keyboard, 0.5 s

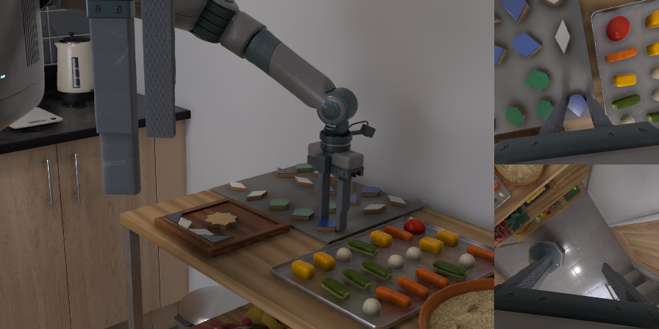R -79 156 513, 0 100 0, -7 0 -100, 128. L 193 600 1424, 1 100 1, 59 0 -80, 46. Base. Camera 1487, 0 32 95, 100 -1 0

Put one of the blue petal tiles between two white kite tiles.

L> a34 r34 s4 x3
